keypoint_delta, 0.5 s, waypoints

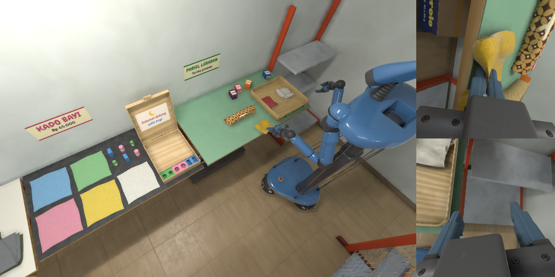R 1112 1287 1429, -20 77 61, 65 -37 67, 74. L 612 1445 1050, -53 58 62, -37 -82 44, 6. Base. Camera 2323, 4 84 54, 100 -5 0

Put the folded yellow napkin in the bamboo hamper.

R500500500 L443346580553514524545505523 B500500500
